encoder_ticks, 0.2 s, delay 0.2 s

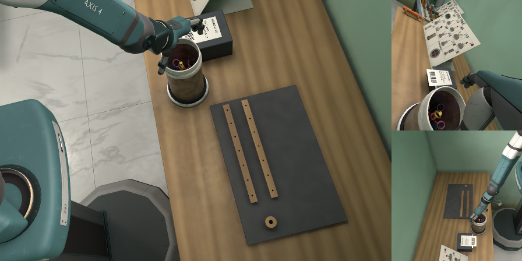R joints -39 31 126 -14 -2, 430 322 202, 1 -2 -100, 76 65 -1, 96, tips 15 -26 115, 21 119 116, 4 120 117. Torso joints 791. Base. Camera 418 -187 945, 1 36 -93, 97 -22 -8
1600,2405,3482,1890,2026,96,15,-26,115,21,119,116,4,120,117,791,0,0,2048

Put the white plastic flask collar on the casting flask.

1603,2269,3561,1945,2042,96,15,-26,115,21,120,116,4,119,118,791,0,0,2048
